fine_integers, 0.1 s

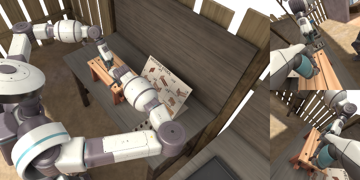R 567 116 286, 23 2 -97, 8 100 4, 0, tips 21 44 152, 24 71 154, 9 56 79. L 592 276 285, 1 -2 -100, -9 100 -2, 0, tips 22 -44 153, 25 -70 155, 9 -56 79. Base. Camera 123 -634 1323, 37 48 -79, 79 -62 0
56735,11626,28584,1269,29095,468,0,2118,4416,15242,2431,7082,15431,863,5596,7912,59228,27644,28451,-1441,31320,-299,0,2197,-4377,15307,2491,-7022,15480,920,-5574,7877,0,0,0

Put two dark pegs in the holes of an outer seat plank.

56249,14853,27628,1268,29056,550,0,2309,5819,14794,2720,5729,14971,860,5508,7964,58305,33107,28380,-1513,31397,-280,47,2459,-5982,14802,2729,-5444,14884,921,-5585,7881,3,6,2
